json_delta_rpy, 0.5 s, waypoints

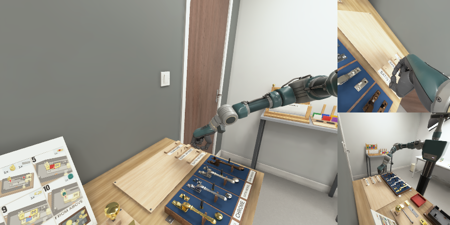R 482 -352 80, 1 -5 -100, 99 15 1, 0, tips 17 36 106, 19 52 108, 7 44 69, -10 41 61, -21 40 55. Base. Camera 302 313 484, 45 -84 -30, -88 -48 1

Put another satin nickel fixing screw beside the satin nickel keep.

{"arm": {"position": {"x": -44.2, "y": 29.1, "z": -3.0}, "rotation": {"roll": -0.1, "pitch": -0.1, "yaw": 19.2}, "thumb": {"thumb_x": 0.2, "thumb_y": 2.5, "thumb_z": -1.1}, "index": {"index_x": 0.2, "index_y": -1.6, "index_z": -1.1}, "middle": {"middle_x": -0.1, "middle_y": -0.1, "middle_z": 0.1}, "ring": {"ring_x": -0.1, "ring_y": -0.2, "ring_z": -0.1}, "little": {"little_x": 0.4, "little_y": 0.0, "little_z": 0.0}}}
